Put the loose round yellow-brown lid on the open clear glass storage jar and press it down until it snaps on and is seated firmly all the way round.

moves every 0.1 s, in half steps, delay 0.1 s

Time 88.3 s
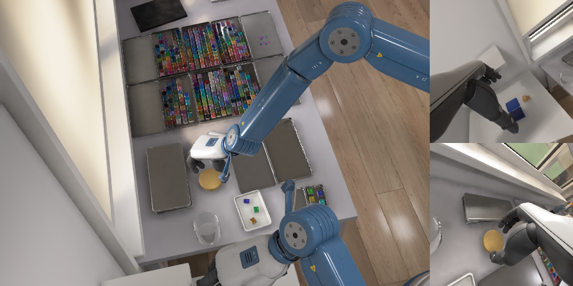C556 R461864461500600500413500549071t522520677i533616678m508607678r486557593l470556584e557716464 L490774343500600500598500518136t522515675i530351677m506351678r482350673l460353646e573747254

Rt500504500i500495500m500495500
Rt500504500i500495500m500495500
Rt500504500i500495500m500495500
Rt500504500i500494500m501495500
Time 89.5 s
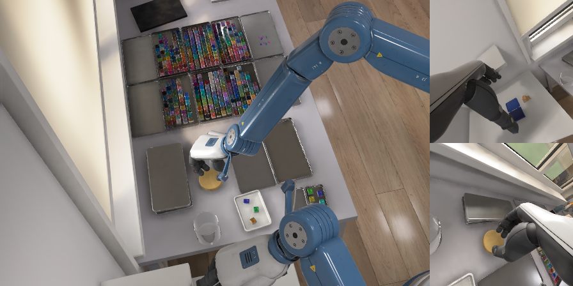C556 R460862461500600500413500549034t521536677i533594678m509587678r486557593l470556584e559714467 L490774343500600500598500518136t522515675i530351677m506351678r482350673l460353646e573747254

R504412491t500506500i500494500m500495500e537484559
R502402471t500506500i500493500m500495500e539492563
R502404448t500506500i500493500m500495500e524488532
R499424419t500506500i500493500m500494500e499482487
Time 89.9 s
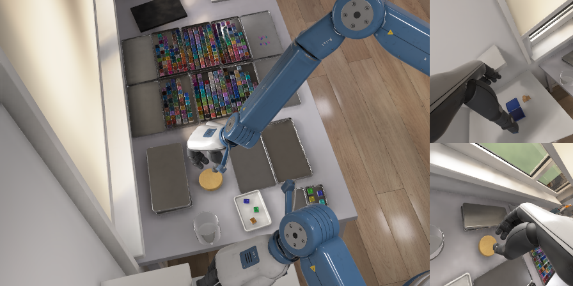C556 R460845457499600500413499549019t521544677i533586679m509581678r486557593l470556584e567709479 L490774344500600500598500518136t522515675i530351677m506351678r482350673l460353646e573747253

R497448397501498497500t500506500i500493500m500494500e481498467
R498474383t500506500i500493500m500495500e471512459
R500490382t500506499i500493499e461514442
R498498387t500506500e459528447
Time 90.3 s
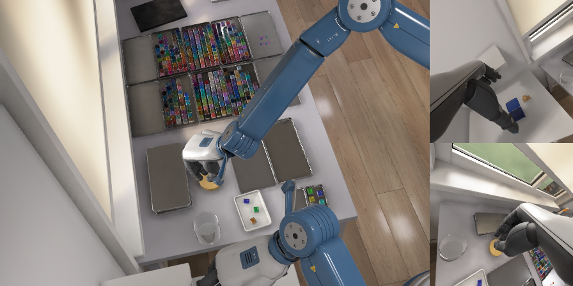C556 R460835440499600501412499548005t522551677i533578679m509574678r486557593l470556584e565708475 L490774343501600500598499518136t522515675i530351677m506351678r482350673l460353646e573747253

R499500396t500505500e462534452
R499506417t500505500e466530455
R501512434t500505498i500497499m500498498
R502516460t501517494i498491497m499492496r500501497l500500497
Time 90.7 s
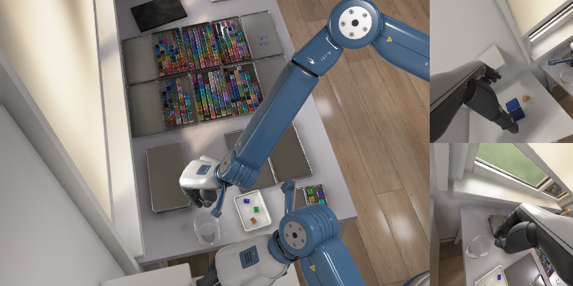C556 R459837418500600501412500548000t522557677i533574678m509573678r486557593l470556584e558712463 L490774344500600500598500518136t522515675i530351677m506351678r482350673l460353646e573746254

R502514480t503527489i496486495m498487493r500500496l501500496
R503508493t502519493i497491497m499491496r500500496l501501496
Rt501510496i499495498m500496498r500500496l501501496
Rt500502499i501499499m501500500r500501496l501501497
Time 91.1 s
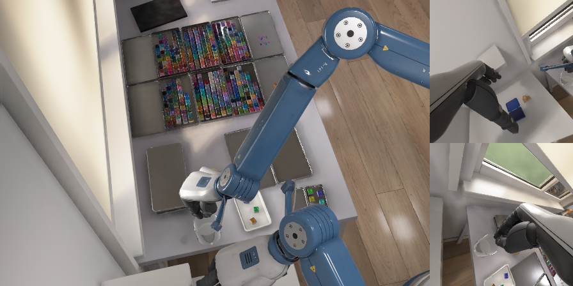C556 R459840414500600501412500548000t521560676i533572678m508571677r486557589l470556580e556713461 L490774343500600500598500518136t522515675i530351677m506351678r482350673l460353646e573746254

Rt500500499i501501500m500501500r500501496l500501497
Rt500500499r500501496l500501497
Rr500502498
Rt500501500i500499500r499501500l500500501
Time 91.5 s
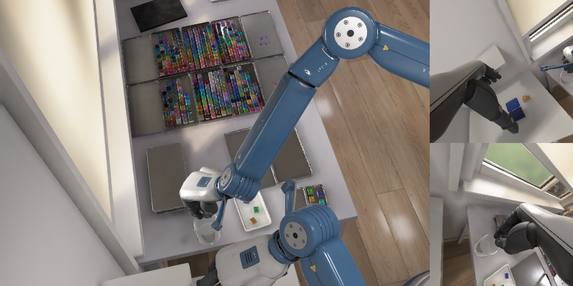C556 R459840413500600500412500548000t521558675i534573678m509572677r486558584l470558576e556713461 L490774343500600500598500518136t522515675i530351677m506351678r482350673l460353646e573746253

R502496503r499501501
R503496505r500500502
R504496502i499499499
Rt500502500m500499500l501499501
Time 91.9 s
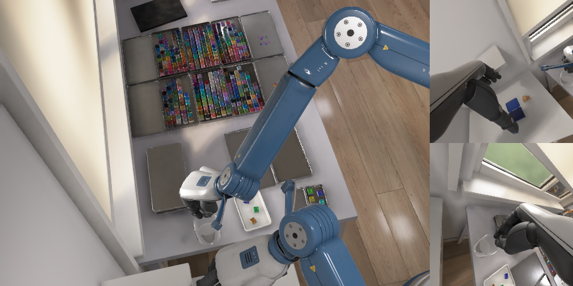C556 R459840414500600500412500548000t521558676i534573678m509572677r486559585l469558577e557713462 L490774343500600500598500518136t522515675i530351677m506351678r482350673l460353646e573746254

hold
R503496501i500499500m501500500
R504498514t499488502i502513503m501514503r500499502l501500502
R505498532t499466503i502537504m501534504r500498504l500500502
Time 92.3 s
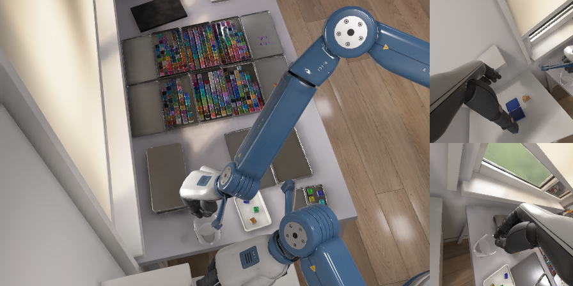C556 R459840415500600501412500548000t521556677i534576679m510576678r486558586l470557578e557713463 L490774343500600500598500518136t522515675i530351677m506351678r482350673l460353646e573746254

R505496548t501455502i503551501m500547501r500499507l500500504
R505496562t501458498i499534498m499542497l500500504
R505496576i497521496r500500503
R508498588500502500500r500500501l500499502
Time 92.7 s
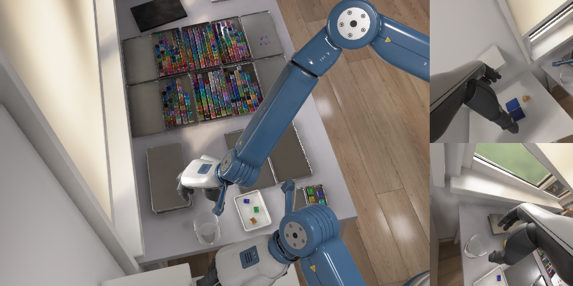C556 R459840428500600501412500548101t522505677i535625679m509629678r486557593l469557583e561713471 L490774343500600500598500518136t522515675i530351677m506351678r482350673l460353646e573747254

R507496591
R507496591l501499501
R508496588
R506496580
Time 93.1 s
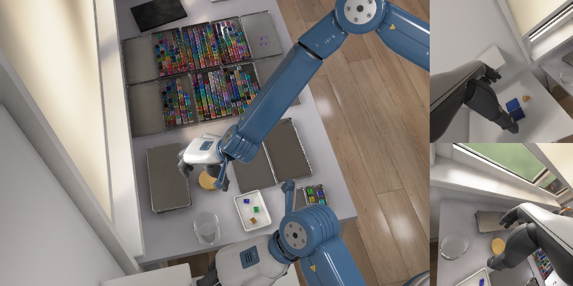C556 R460840447500600500413500549108t522502676i533631678m509631678r486557594l470555584e567714482 L490774343500600500598500518136t522515675i530351677m506351678r482350673l460353646e573747253

R506496569
R505496555
R503496540
R503496528
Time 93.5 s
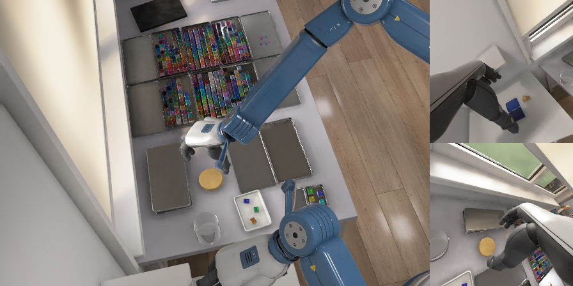C556 R460839459500600500413500549108t522502676i533631678m509631678r486557594l470555584e572716489 L490774343500600500598500518136t522515675i530351677m506351678r482350673l460353646e573747253

R504496514
hold
hold
R503498498
hold
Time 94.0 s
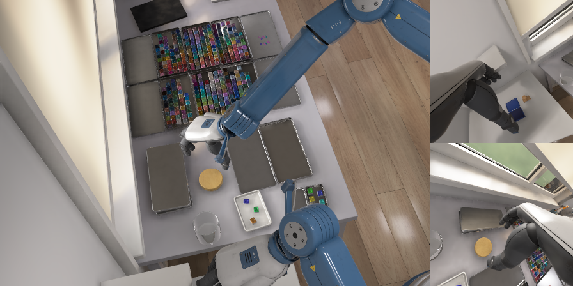C556 R460839461500600500413500549108t522502676i533631678m509631678r486557594l470555584e573716490 L490774343500600500598500518136t522515675i530351677m506351678r482350673l460353646e573747253

hold
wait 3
R503498498 L503496498
R503504498e490514492 Le498506508
R503512498e490524492 Le496510509
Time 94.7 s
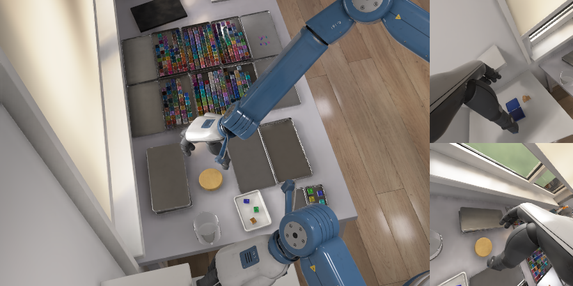C556 R461840461500600500413500549108t522502676i533631678m509631678r486557594l470555584e573716490 L490774343500600500598500518136t522515675i530351677m506351678r482350673l460353646e573747253

R503522498e492532491 Le497514511
R502528499e492538491 Le497516511
R503532498e490542492 Le495518512
R502534499e490544492 L503494498e495518512
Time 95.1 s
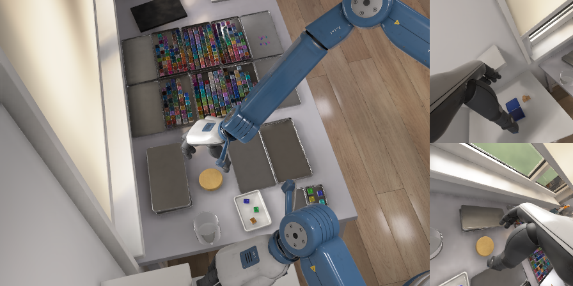C556 R461845461500600500413500549108t522502676i533631678m509631678r486557594l470555584e573722490 L490774343500600500598500518136t522515675i530351677m506351678r482350673l460353646e573749254

R503536498e490546492 Le497518514
R504538500e492548491 L503496498e497520514
R503532498e493544492 Le498518513
R502528499e492540491 Le497518511
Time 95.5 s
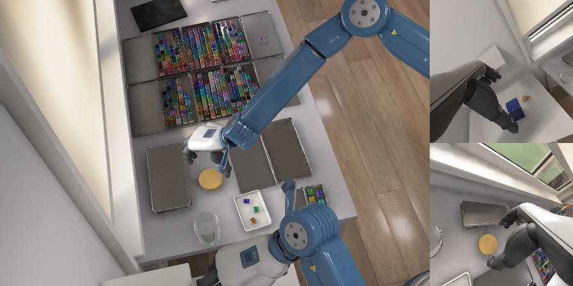C556 R461853461500600500413500549108t522502676i533631678m509631678r486557594l470555584e572729489 L490774344500600500598500518136t522515675i530351677m506351678r482350673l460353646e573752256

R502520499e490532492 L503498498
R503512498e490524492
R503504498
hold
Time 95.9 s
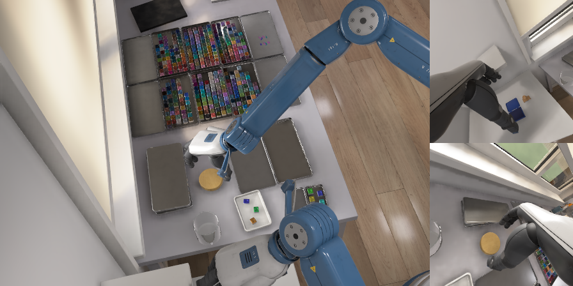C556 R461858461500600500413500549108t522502676i533631678m509631678r486557594l470555584e573735490 L490774343500600500598500518136t522515675i530351677m506351678r482350673l460353646e573754257

hold
hold
R502518499t500502500i500498500m500499500
R503540501t500506500i500494500m500495500
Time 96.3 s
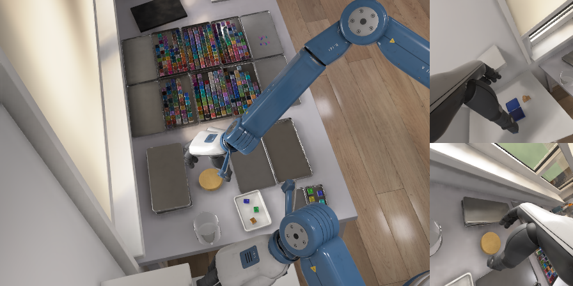C556 R461858461500600500413500549108t522502676i533631678m509631678r486557594l470555584e573735490 L490774343500600500598500518136t522515675i530351677m506351678r482350673l460353646e573754257

R503552501t500506500i500494500
R500544500t500506500i500494500m500495500
R502532499t500506500i500494500m500495500
R503524498t500505500i500494500m500495500
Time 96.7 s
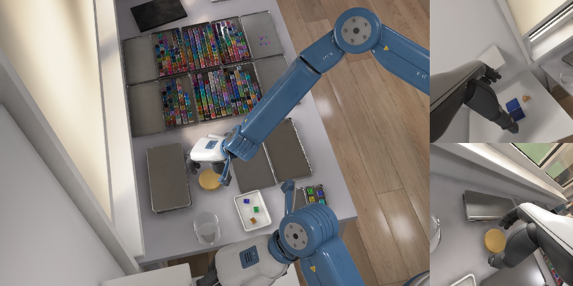C556 R460869461501600500413500549092t522510676i533622678m509624678r486557594l470555584e569740487 L490774344500600500598500518136t522515675i530351677m506351678r482350673l460353646e573754257

R504514500t499505500i500494500m500495500e486510485
R503508501t499505500i500494500m500495500e485506483
Rt500505500i500495500m500495500e490504487
Rt500504500i500495500m500495500
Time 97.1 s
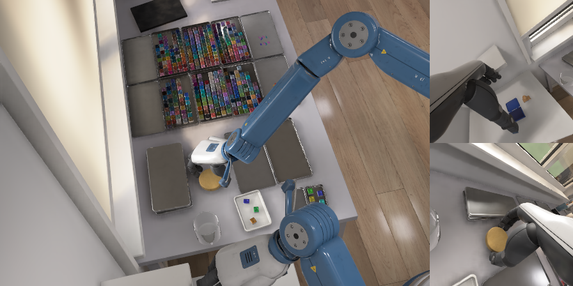C556 R460872461500600500413500549080t521515676i533615678m509618678r486557594l470555584e568741486 L490774343500600500598500518136t522515675i530351677m506351678r482350673l460353646e573754257

Rt500504500i500495500m500495500
Rt500499500i500501500m500495500
Ri500501500m500495500
R502498496m500495500
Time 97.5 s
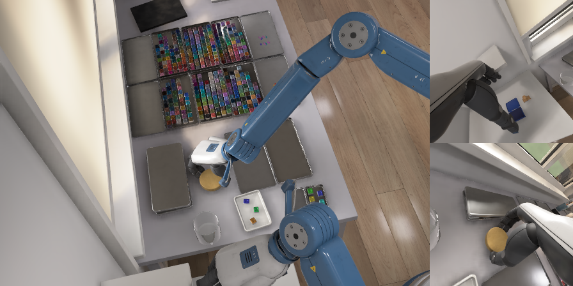C556 R460872461500600500413500549076t521516676i533614678m509611678r486557594l470555584e568741486 L490774343500600500598500518136t522515675i530351677m506351678r482350673l460353646e573754257

Rt501508500i500497500m500498500
Rt501525498i499489499m500492498r500501497l500501497
Rt503539494i499482498m500485496r500500496l501500496
Rt503541492i498480497m500481495r500500496l501501496
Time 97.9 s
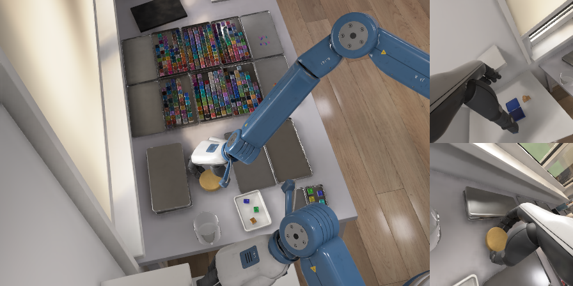C556 R460872461500600500413500549071t521519677i534612678m509611678r486558591l470556582e568741486 L490774343500600500598500518136t522515675i530351677m506351678r482350673l460353646e573754257

Rt503541491i498478497m500479494r500500496l501501496
Rr499500496
R502492499r499501496l500501497
R502474499r500501496l500501497
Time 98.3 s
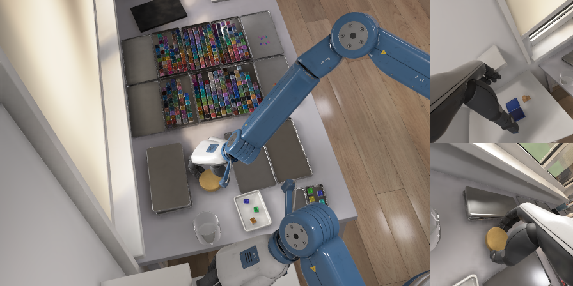C556 R460872461500600500413500549071t521520677i534612678m509610678r486557586l470557577e568741486 L490774343500600500598500518136t522515675i530351677m506351678r482350673l460353646e573754257

R503450498
R503422493r500501496l500501497
R502408485
R499402463
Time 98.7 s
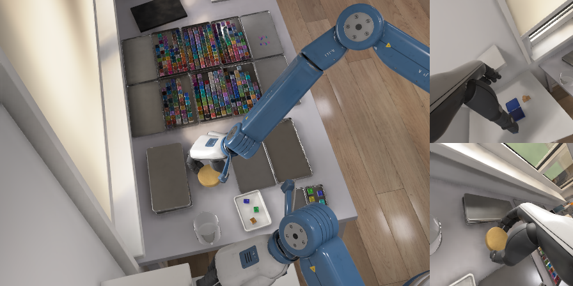C556 R460859460499600500413499549070t522520677i534612678m509610678r486559581l469559574e572734488 L490774344500600500598500518136t522515675i530351677m506351678r482350673l460353646e573754257

R499408440499500498500r499502498l500501499
R498428415
R497452397
R495476386
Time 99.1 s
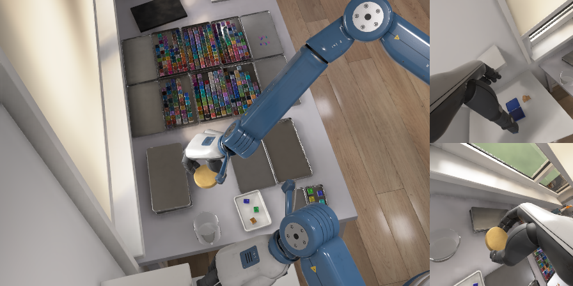C556 R460844445499600500413499549070t522520677i534612678m509610678r486560580l469560573e571725482 L490774343500600500598500518136t522515675i530351677m506351678r482350673l460353646e573754257

R494490385
R496496391
R497498402e461512437
R501506423e468530461
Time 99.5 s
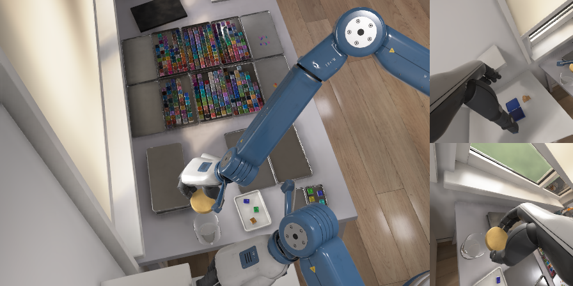C556 R458844423500600500413500549070t522520677i534612678m509610678r486560580l469560573e563724468 L490774343501600500598500518136t522515675i530351677m506351678r482350673l460353646e573754257

R501514443e472534472
R502518468
R501512486
R502504496498498501500
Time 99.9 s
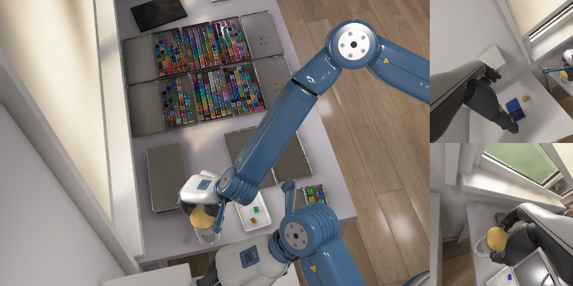C556 R458847415500600500413500549070t522520677i534612678m509610678r486560580l469560573e559728465 L490774344500600500598500518136t522515675i530351677m506351678r482350673l460353646e573754257

hold
hold
hold
R504502500
